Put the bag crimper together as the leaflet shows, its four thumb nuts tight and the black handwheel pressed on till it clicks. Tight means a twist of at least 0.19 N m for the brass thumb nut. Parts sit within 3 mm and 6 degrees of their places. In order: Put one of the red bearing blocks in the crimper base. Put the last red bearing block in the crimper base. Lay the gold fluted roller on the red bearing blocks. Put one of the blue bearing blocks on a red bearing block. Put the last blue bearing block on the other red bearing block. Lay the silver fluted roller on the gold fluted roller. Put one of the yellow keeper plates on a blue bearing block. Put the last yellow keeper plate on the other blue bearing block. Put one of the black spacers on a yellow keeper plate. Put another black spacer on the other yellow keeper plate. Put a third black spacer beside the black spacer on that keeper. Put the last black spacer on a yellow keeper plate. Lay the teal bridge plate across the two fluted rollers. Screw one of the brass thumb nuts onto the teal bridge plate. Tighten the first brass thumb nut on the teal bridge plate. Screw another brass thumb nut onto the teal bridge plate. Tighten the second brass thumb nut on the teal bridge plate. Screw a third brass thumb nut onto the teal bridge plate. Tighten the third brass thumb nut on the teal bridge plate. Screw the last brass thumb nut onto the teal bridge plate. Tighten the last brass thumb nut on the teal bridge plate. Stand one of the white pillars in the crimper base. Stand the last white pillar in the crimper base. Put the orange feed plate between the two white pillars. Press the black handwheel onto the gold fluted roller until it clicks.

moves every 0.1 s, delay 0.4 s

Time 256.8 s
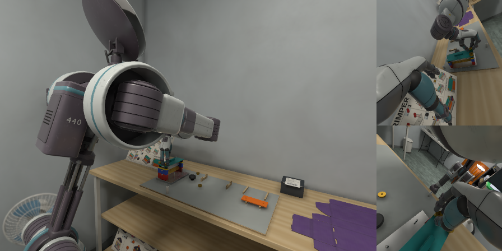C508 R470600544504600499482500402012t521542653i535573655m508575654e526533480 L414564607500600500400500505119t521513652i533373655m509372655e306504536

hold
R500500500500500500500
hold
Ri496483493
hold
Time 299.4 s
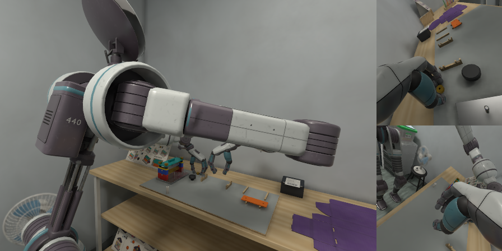C508 R547590493500600500406500535031t521532653i534583655m509584654e587523378 L523627578500600500405500531033t522469653i534415654m509415654e392548562

Lt500495500i500504500m500505500
Lt500495500i500504500
Lt499495500i500505500m500505500
Lt499495500i500505500m500505500
Lt500495500i500505500m500505500
Lt500495500i500505500m500505500
Lt500499500i499500500m500505500
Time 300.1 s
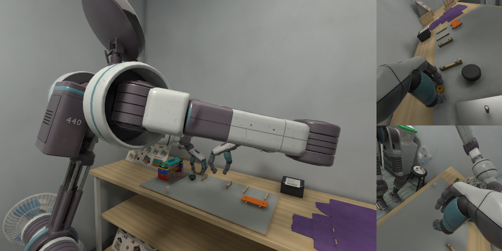C508 R547590493500600500406500535031t521532653i534583655m509584654e587523378 L523627578500600500405500531024t522464654i534419654m509420654e392548562

Lt500496499i499502500m500501500
Lt501492498i499503499m500502499
Lt501489497i500505499m500502498
Lm500503498
L500498500i499506498m500504498
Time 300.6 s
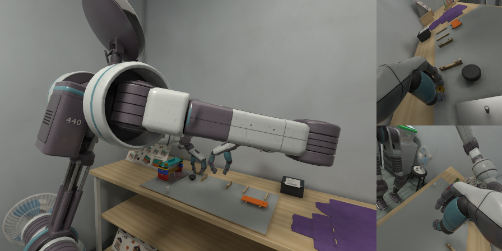C508 R547590493500600500406500535031t521532653i534583655m509584654e587523378 L523627578500600500405500531018t521462654i533422655m509426655e392548562

L500488500
L500474500
L500460500500499500500
L498452500500498500500t500489497e491477508
L489452502500493500500m499505498e481474508
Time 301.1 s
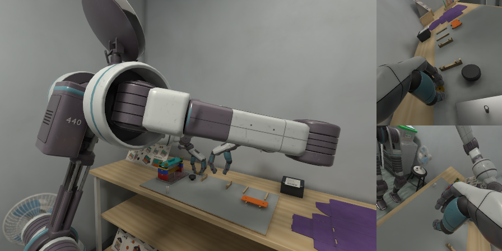C508 R547590493500600500406500535031t521532653i534583655m509584654e587523378 L523626578500600500405500531016t522460653i534423655m509425654e392547562

L480455505500486500500i499507498
L470465506499479500500t501488497
L465474507499475500500t501487497m500506498
L462479508500473500500
L463479507500473500500i499508498
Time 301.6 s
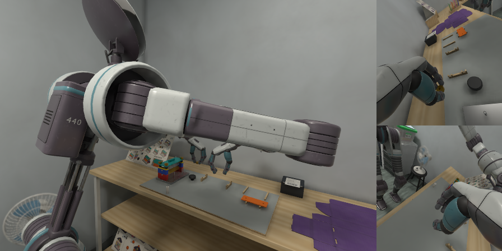C508 R547590493500600500406500535031t521532653i534583655m509584654e587523378 L517601579500600501401500517015t521460653i534423655m508426654e383536566

L463480507499473500500
L463480507499473500500e464485494
L463480507500473500500
L465483507500474500500
L469502506500477501500
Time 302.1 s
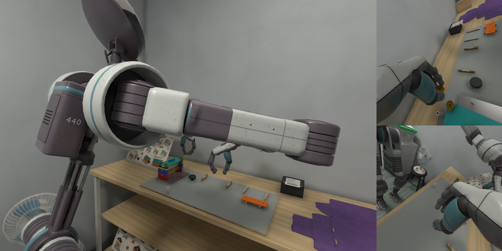C508 R547590493500600500406500535031t521532653i534583655m509584654e587523378 L499591582500600501404500473015t521460654i534423655m509426654e360528564

L476521505500482501500
L487531503500490501500
L496527501
L501516500
hold
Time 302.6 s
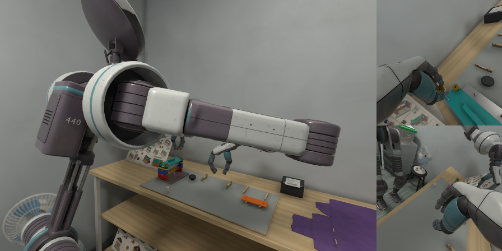C508 R547590493500600500406500535031t521532653i534583655m509584654e587523378 L482588585500600501424501435015t521460654i534423655m509426654e346525560

hold
hold
hold
L500502501
L500504501
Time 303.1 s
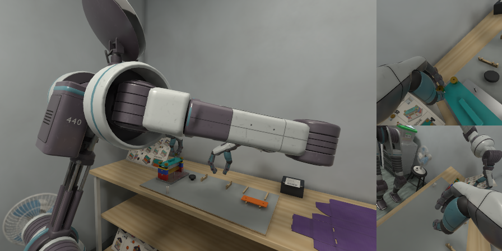C508 R547590493500600500406500535031t521532653i534583655m509584654e587523378 L481596586500600501426500433015t521460654i534423655m509426654e347527560

L500505500499500499500
L500504499
L500504500500500500500
L500505500
L500506500
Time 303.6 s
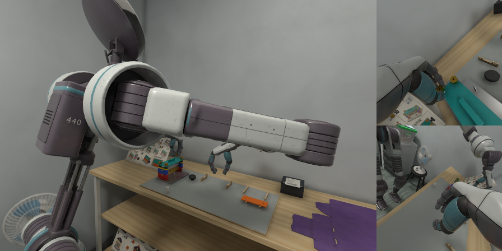C508 R547590493500600500406500535031t521532653i534583655m509584654e587523378 L481597586500600500426500433015t521460654i534423655m509426654e346528560

L500505500
hold
L500500500
hold
Lt502487496m500505498
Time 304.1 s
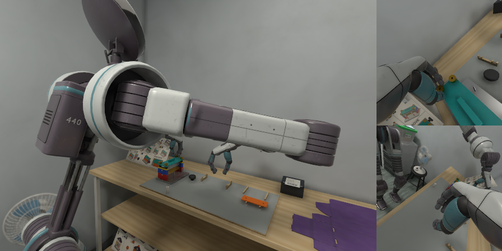C508 R547590493500600500406500535031t521532653i534583655m509584654e587523378 L481599586500600500426500433015t521460654i534424655m509426654e347529559

hold
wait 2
L499500500500507500500
L499501500500522500500
L500501500500534500500
L500501501500530500500
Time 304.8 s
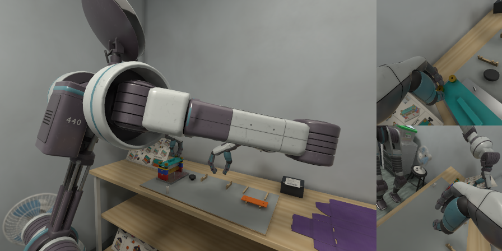C508 R547590493500600500406500535031t521532653i534583655m509584654e587523378 L481599586500600500426500433015t521460653i534423655m509426654e347529559

L500500500499515499500
L500500500
L500501500500501500500
hold
hold
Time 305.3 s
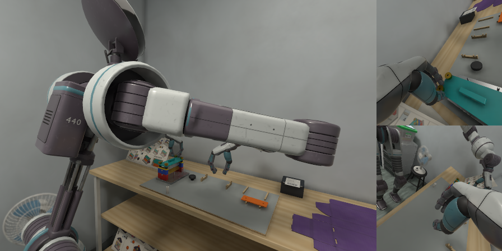C508 R547590493500600500406500535031t521532653i534583655m509584654e587523378 L481599586500600500405500467015t523460653i534423655m509426654e345526559

Lt500494499i499504499m500502499
Lt500501500i500501500m500501500
Li500499500m500499500
hold
Lt500500499i500499500m500498500
Lt500501500i500499500
Lt500505500i500495500m500494500
Lt499507500i499493499m500491500
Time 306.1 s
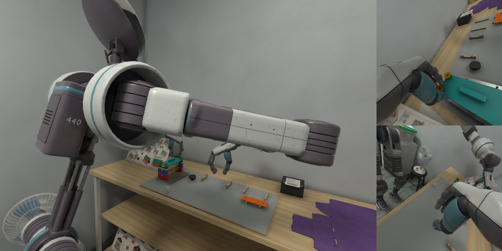C508 R547590493500600500406500535031t521532653i534583655m509584654e587523378 L481599586500600500405500468018t523461653i534421655m509424654e345526559

Lt499505500i499495499
Li499499500m500497500
Li500501500
hold
Li500501500
L500500500500500501500
L500501499500492501500e501506499
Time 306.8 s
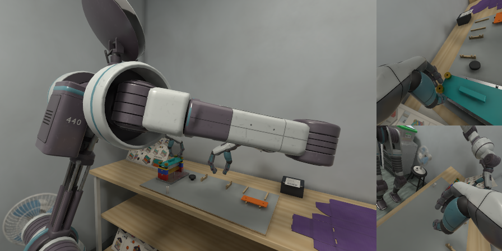C508 R547590493500600500406500535031t521532653i534583655m509584654e587523378 L481599586500600500405500468031t522468653i534416655m509416654e345526559

L500501499500478501500e500520496
L501501500500472500500
L506500503500481500500e508517499
L508498508
L504501513
L501501516501500500500
L504500517t500495499
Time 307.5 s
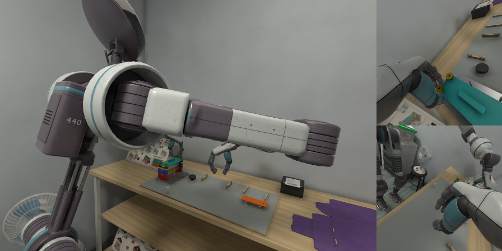C508 R547591493500600500406500535031t521532653i534583655m509584654e587523378 L482600586500600499418499443031t522468653i533417655m509417654e346533558

L511499514t500494499
L517499509t500493499
L520500501t502493499
L518500491t503493499
L513500484t504496499
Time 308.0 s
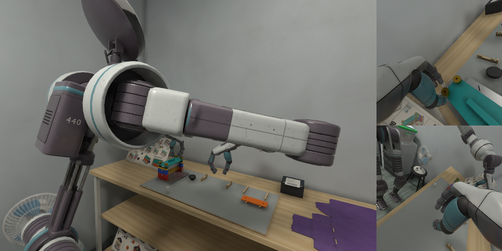C508 R547590493500600500406500535031t521532653i534583655m509584654e587523379 L484600593499600500419499441035t520472654i533417655m509417654e350534559

L503500480t505500500
L494500481t504503501
L487500486t502505502
L483501493t500507502
L482501502t497509502
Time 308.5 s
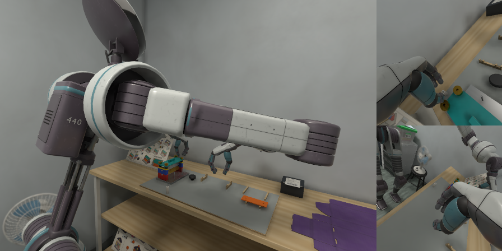C508 R547591493500600500406500535031t521532653i534583655m509584654e587523378 L492599590499600500419499441025t521462652i533417655m509417654e356537560

L483501509t495509501
L487501516t492508501e490491499
L494501520t490503500
L503500520t492499499
L511500515t495496499
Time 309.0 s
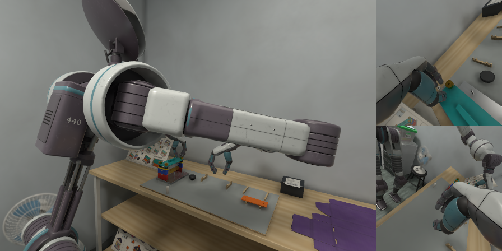C508 R547590493500600500406500535031t521532653i534583655m509584654e587523378 L486599586500600500419500441028t529465653i533417655m509417654e349535558

L516500508t501496499
L518500500t503496500
L516499492t504496500
L512499484t506496500
L504500479
